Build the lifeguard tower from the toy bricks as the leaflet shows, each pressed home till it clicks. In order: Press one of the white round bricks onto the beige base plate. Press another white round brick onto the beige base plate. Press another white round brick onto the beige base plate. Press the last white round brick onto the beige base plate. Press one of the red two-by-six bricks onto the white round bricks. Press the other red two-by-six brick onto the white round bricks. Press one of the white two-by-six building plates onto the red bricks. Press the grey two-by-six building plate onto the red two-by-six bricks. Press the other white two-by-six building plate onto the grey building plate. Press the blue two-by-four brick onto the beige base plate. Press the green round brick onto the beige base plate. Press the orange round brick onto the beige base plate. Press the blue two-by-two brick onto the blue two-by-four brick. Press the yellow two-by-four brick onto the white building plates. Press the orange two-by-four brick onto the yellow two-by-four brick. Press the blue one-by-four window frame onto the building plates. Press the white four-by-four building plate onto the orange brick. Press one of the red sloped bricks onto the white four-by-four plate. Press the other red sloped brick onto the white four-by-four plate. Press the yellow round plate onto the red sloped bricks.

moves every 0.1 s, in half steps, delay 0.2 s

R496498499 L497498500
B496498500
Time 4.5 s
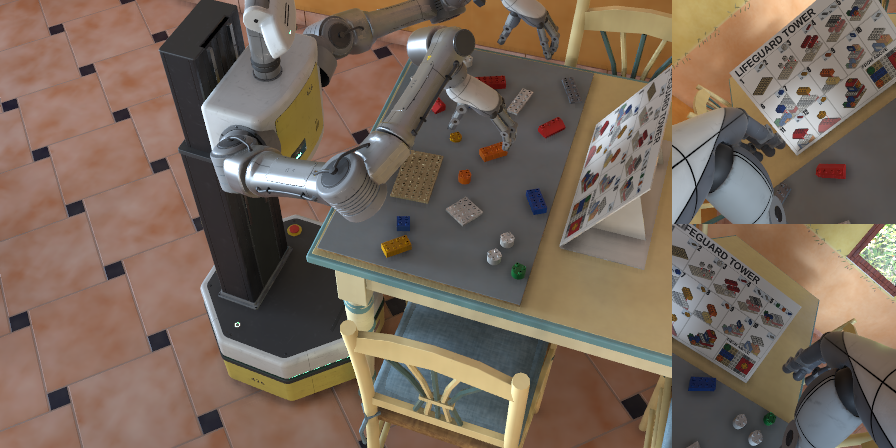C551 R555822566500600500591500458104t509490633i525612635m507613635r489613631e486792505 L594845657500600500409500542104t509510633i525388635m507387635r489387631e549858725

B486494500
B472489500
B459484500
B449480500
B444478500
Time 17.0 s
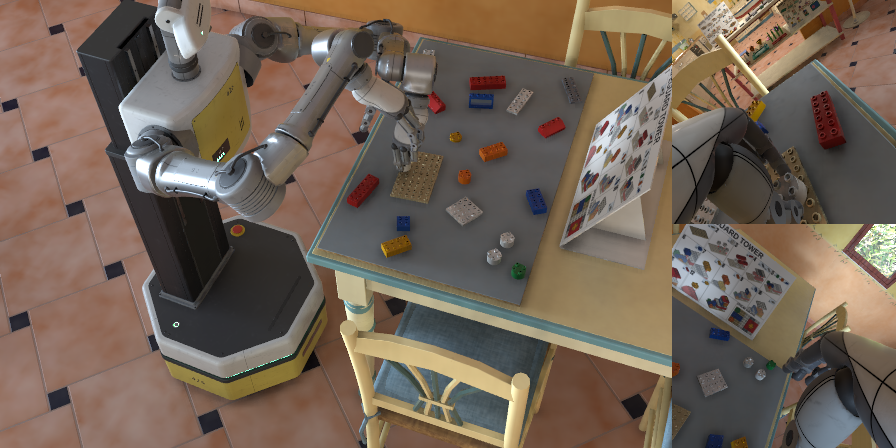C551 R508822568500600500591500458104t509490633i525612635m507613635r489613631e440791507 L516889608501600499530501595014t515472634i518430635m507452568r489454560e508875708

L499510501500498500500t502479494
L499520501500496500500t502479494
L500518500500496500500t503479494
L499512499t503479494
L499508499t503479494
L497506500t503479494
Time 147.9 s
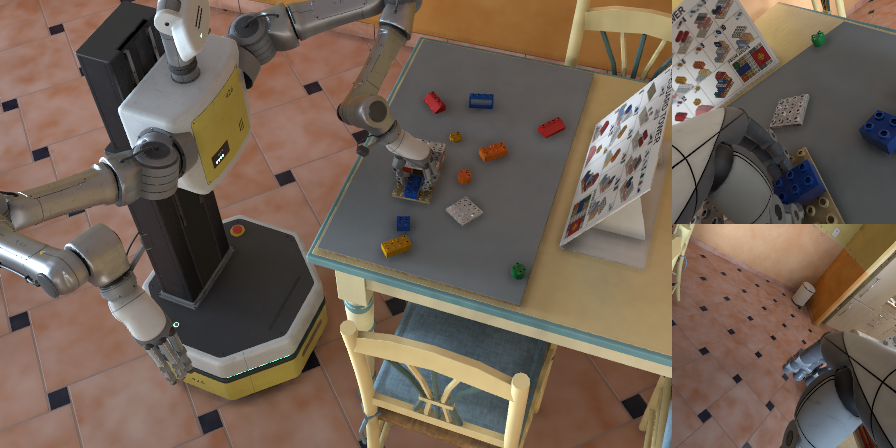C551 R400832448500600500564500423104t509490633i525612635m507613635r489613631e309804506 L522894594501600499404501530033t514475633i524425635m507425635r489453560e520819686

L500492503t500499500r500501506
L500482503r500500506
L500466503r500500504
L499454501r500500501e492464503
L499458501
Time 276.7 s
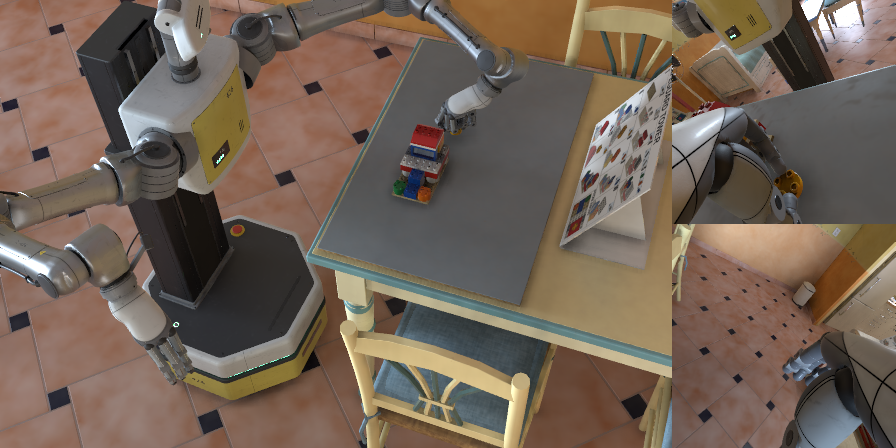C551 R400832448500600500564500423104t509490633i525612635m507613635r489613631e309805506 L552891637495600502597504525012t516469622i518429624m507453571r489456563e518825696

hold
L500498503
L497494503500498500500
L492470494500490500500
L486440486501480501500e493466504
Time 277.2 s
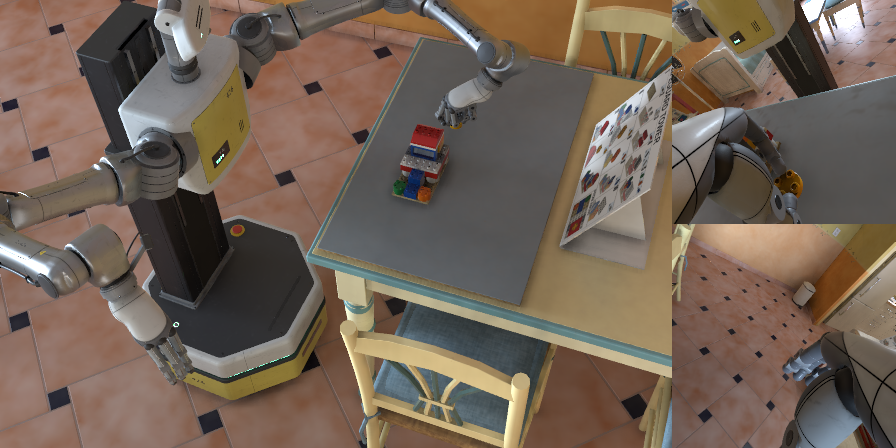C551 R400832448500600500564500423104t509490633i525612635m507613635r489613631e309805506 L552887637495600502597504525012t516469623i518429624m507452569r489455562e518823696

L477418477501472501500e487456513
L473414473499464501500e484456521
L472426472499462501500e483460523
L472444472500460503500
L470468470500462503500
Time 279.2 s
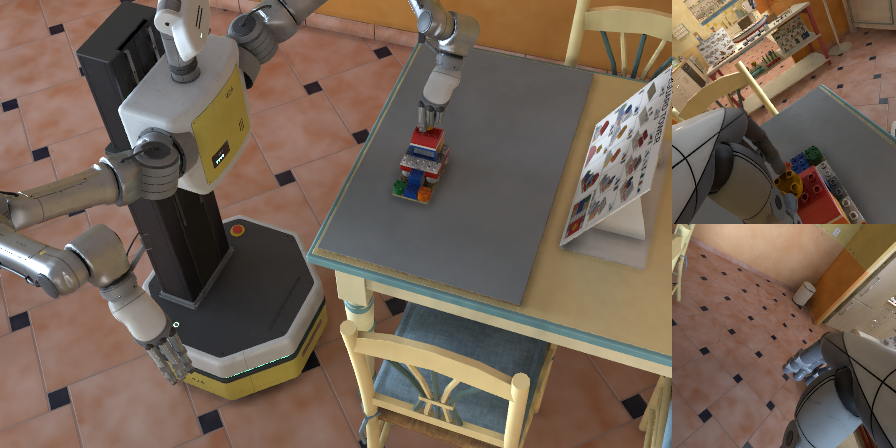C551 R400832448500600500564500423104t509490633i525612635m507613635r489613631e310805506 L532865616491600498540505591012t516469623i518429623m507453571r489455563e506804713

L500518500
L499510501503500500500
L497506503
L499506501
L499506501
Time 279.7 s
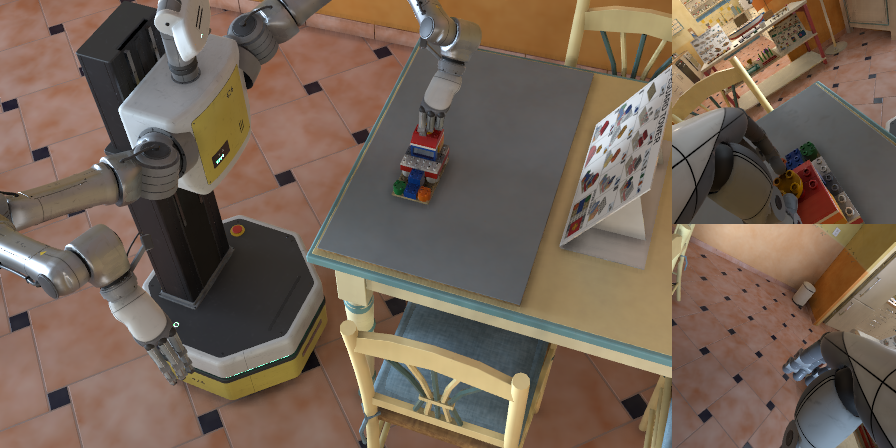C551 R400832448500600500564500423104t509490633i525612635m507613635r489613631e310805506 L532869616490599501541503591012t516469623i518429623m507453573r489456564e508806711

hold
hold
L500506503
L500508503t500496499
L500512503t500495499i500504499m500500499
L500516503t500495499r500499499
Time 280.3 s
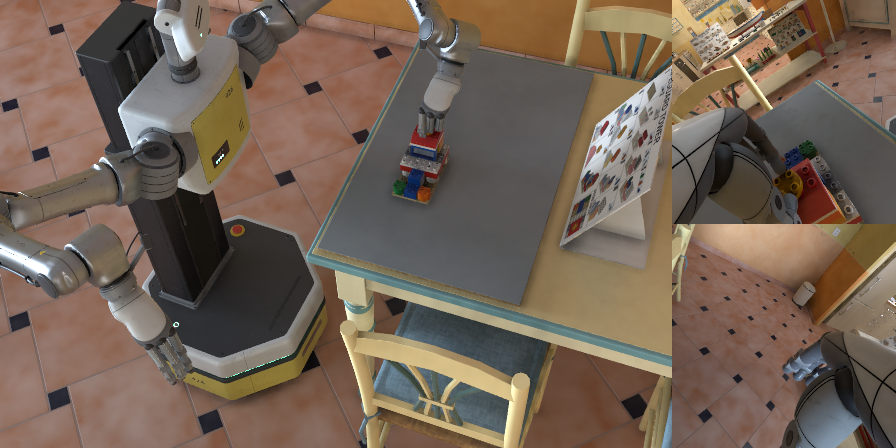C551 R400832448500600500564500423104t509490633i525612635m507613635r489613631e310805506 L532870616490600501541503591012t516469622i518429623m507453573r489456564e508806711

L500518503t500495499m500500498
L500518503m500500498r500499498
hold
L500516503t500494500
hold
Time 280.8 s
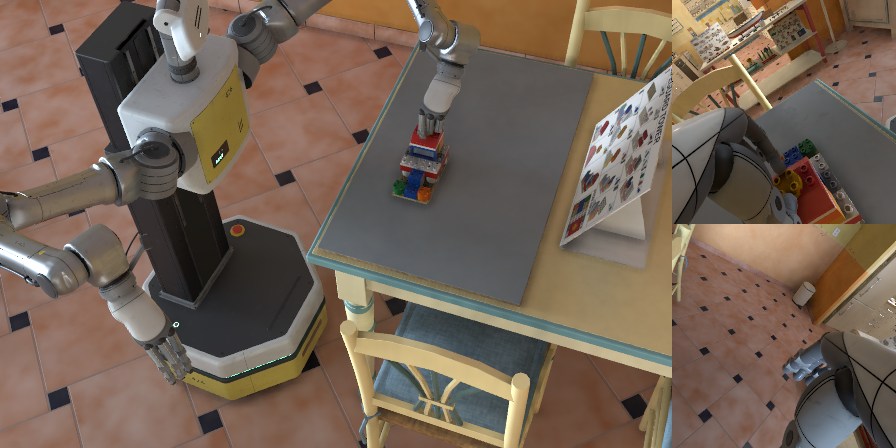C551 R399832448500600500564500423104t509490633i525612635m507613635r489613631e310805506 L532871616490600501541503591013t516470621i518429622m507452571r489455563e508807711

hold
L500506503
L500500503t500496500e500494497
L500498503t500499500i500501500
Lt500501499i500500499
Li500499499
Lt500502500
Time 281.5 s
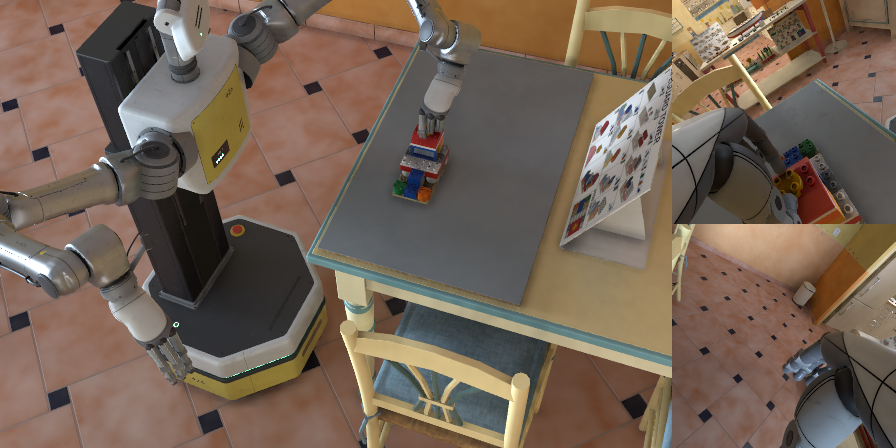C551 R400832448500600500564500423104t509490633i525612635m507613635r489613631e310804506 L532870616490600501541503591012t516469622i518429623m507452570r489454562e508806711

Lt500502500i500498500
Lt499504501i499496501m500501504r500501504
Li499496501m500500506r500501506
L499496501t499503501m500500507r500501506
L499488501i500498501m500500506r500501505
L497474503
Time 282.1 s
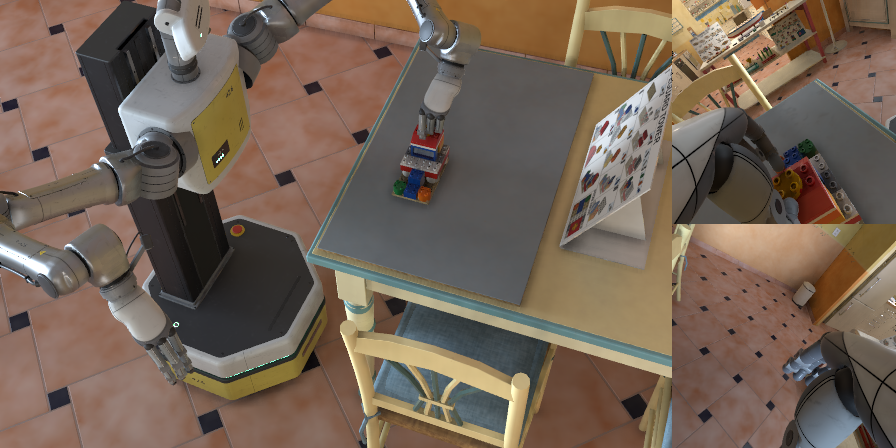C551 R400832448500600500564500423104t509490633i525612635m507613635r489613631e309804506 L532870616490599501541503591019t516474622i517425623m507453575r489456567e508806711

L497460503r500501502
L499452501
L499466501r500500501
hold
L500498503
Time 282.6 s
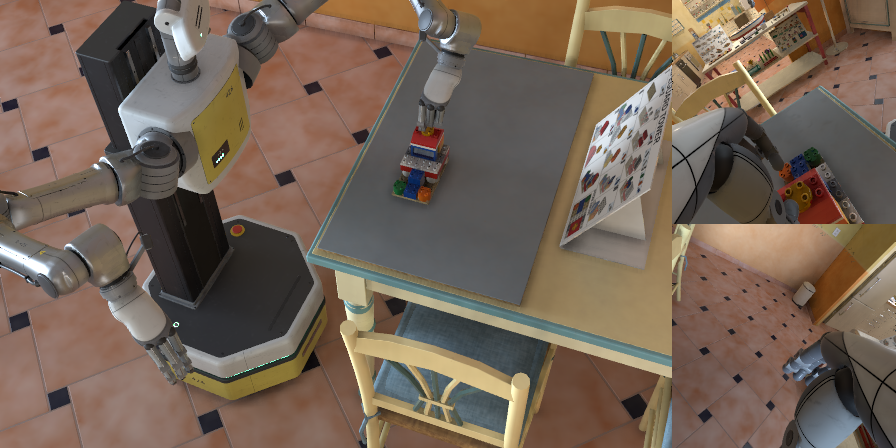C551 R400832448500600500564500423104t509490633i525612635m507613635r489613631e309804506 L532862616490600501541503591020t515475622i517423624m507453580r489457571e507804712

hold
L500496506t500502500i500499500
L506482523t499505500i499495500
L514466542t499508502i499492502e486488517
L521450564t498510506i499490506
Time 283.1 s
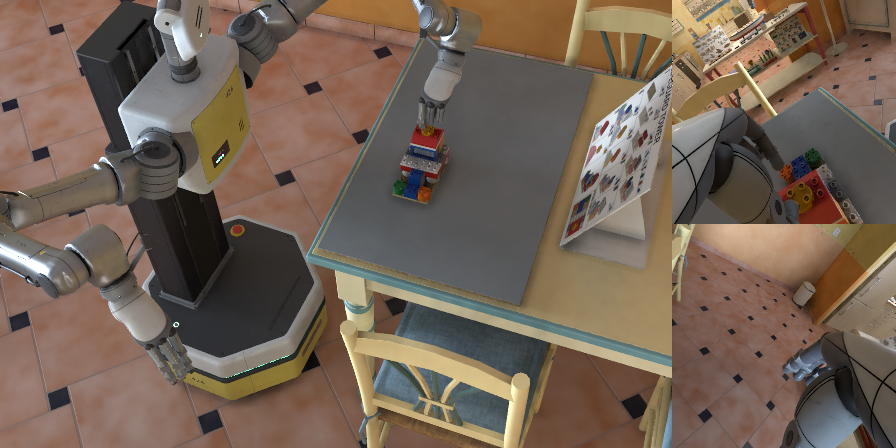C551 R400832448500600500564500423104t509490633i525612635m507613635r489613631e309804506 L532861617490599501541503591021t515476622i517423624m507453580r489457571e507803712

L522442574
L522440579t499505503i500496503
L520442576t499503501
L514450568t500501500
L510458555e484490516
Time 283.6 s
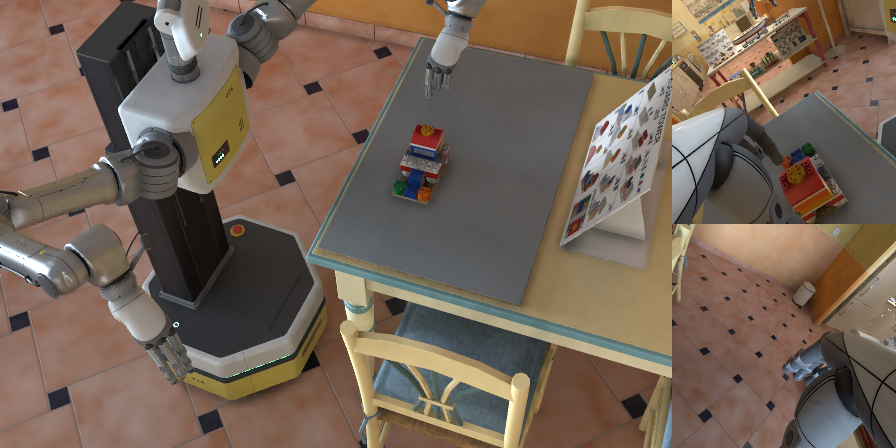C551 R400832448500600500564500423104t509490633i525612635m507613635r489613631e309804506 L538848633490600500541504591038t513487628i516412629m507453580r489457571e501801720

L507468544e489490508
L504476533
L501486518
hold
hold
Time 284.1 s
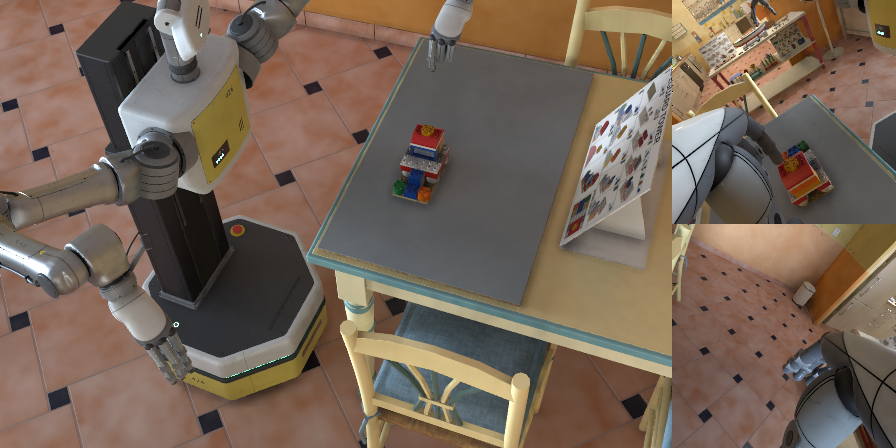C551 R400832448500600500564500423104t509490633i525612635m507613635r489613631e310805506 L540839645490600501541503591038t513487628i516411629m507453580r489457571e497799725

hold
hold
hold
hold
hold
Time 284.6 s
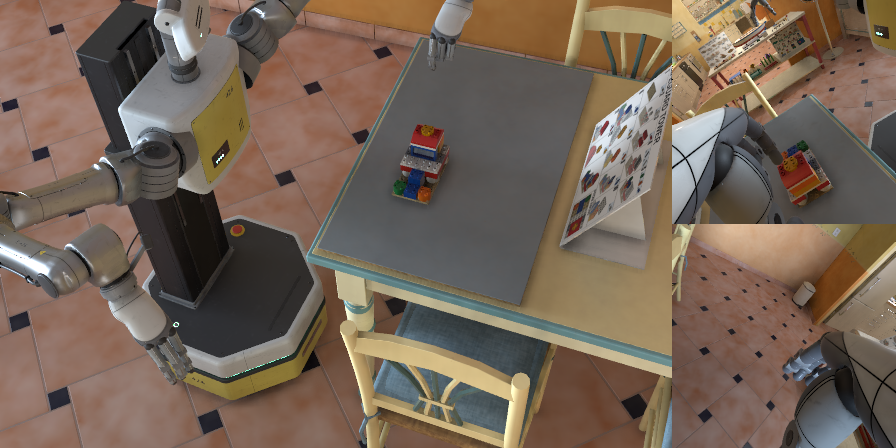C551 R400832448500600500564500423104t509490633i525612635m507613635r489613631e310804506 L540839645490600501541503591038t513487628i516411629m507453580r489457571e496799725

hold
hold
hold
hold
hold
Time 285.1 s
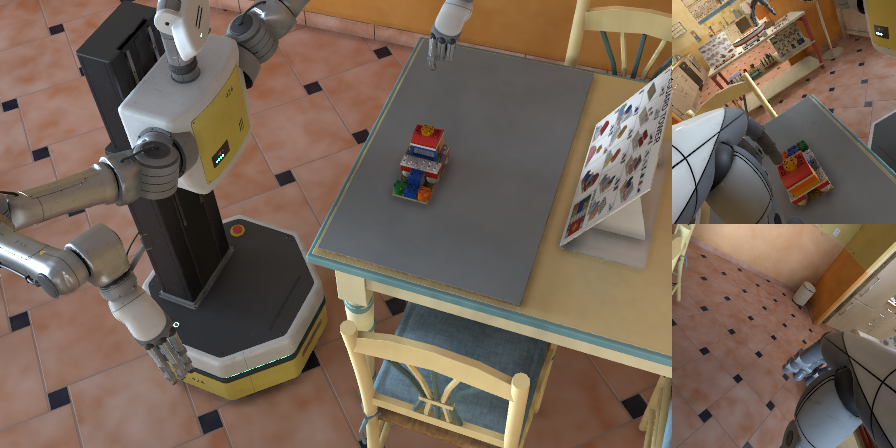C551 R400832448500600500564500423104t509490633i525612635m507613635r489613631e310804506 L540839645490600501541503591038t513487628i516411629m507453580r489457571e496799725

done
